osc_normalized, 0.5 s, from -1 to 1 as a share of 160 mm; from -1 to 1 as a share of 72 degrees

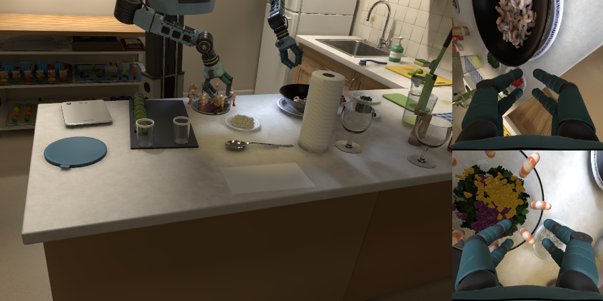R 482 -155 1012, 12 37 -92, 81 50 31, 49, tips 18 -33 131, 19 33 131, -19 33 131, -19 -33 131. L 511 308 1074, 57 12 -81, -80 -13 -58, 15, tips 19 16 131, 19 -15 131, -19 -16 131, -19 15 131. Base. Camera 1552 -1268 1570, -59 65 -47, 71 70 9

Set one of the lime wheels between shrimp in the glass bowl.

[-0.009, -0.022, 0.053, 0.000, 0.000, 0.000, 0.11, 0.000, 0.000, 0.000, 0.000, 0.000, 0.000, 0.000, 0.000, 0.000, 0.000, 0.000, 0.000, 0.000, 0.000, 0.000, 0.000, 0.000, 0.000, 0.74, 0.000, 0.000, 0.000, 0.000, 0.000, 0.000, 0.000, 0.000, 0.000, 0.000, 0.000, 0.000, 0.000, 0.000, 0.000]
